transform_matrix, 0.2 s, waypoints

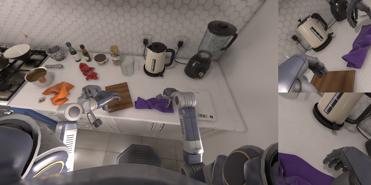R 446 -132 492, -1 7 -100, 100 5 -1, 79, tips 14 0 124, 21 93 125, 4 94 125, -13 95 122, -27 93 108. L 355 178 555, 22 -14 -97, -81 52 -26, 60, tips 15 -9 124, 24 -85 125, 7 -85 126, -10 -40 66, -22 -39 60. Base. Head 6 57. Camera 101 7 1095, 54 5 -84, 10 -100 0
right matrix: -0.044 0.999 -0.015 0.446 0.997 0.045 0.068 -0.132 0.068 -0.012 -0.998 0.492; gripper: 0.079; thumb: 0.014 0.000 0.124; index: 0.021 0.093 0.125; middle: 0.004 0.094 0.125; ring: -0.013 0.095 0.122; little: -0.027 0.093 0.108
left matrix: -0.543 -0.811 0.219 0.355 -0.840 0.523 -0.144 0.178 0.002 -0.262 -0.965 0.555; gripper: 0.060; thumb: 0.015 -0.009 0.124; index: 0.024 -0.085 0.125; middle: 0.007 -0.085 0.126; ring: -0.010 -0.040 0.066; little: -0.022 -0.039 0.060
base: 0.000 0.000 0.000
head: 0.098 0.999

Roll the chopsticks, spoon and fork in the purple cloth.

right matrix: -0.039 0.999 -0.015 0.441 0.997 0.040 0.069 -0.125 0.069 -0.013 -0.998 0.483; thumb: 0.015 -0.001 0.124; ring: -0.012 0.094 0.122; little: -0.028 0.095 0.107
left matrix: -0.543 -0.811 0.219 0.355 -0.840 0.523 -0.144 0.178 0.002 -0.263 -0.965 0.555; gripper: 0.061; index: 0.024 -0.084 0.125; middle: 0.007 -0.086 0.126; little: -0.021 -0.039 0.059
